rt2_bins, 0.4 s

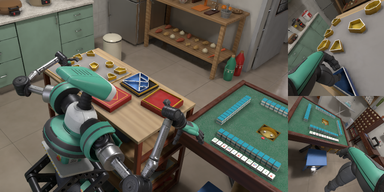R 393 -458 259, 1 1 -100, 94 -33 0, 96, tips 15 -12 123, 21 106 124, 4 106 125, -13 107 122, -28 104 102. L 288 671 40, 0 0 -100, -54 -84 0, 14, tips 15 -32 124, 24 -61 125, 7 -61 125, -10 -40 66, -21 -39 59. Base. Camera -366 -1108 1194, 49 64 -58, 82 -57 6

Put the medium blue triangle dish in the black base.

0 128 128 128 128 128 128 0 128 128 128 128 128 128 128 128 128 128 128 128 128 128 128 128 128 127 128 128 128 236 128 125 128 128 132 128 128 132 128 128 128 128 128 128 128 128 128 128
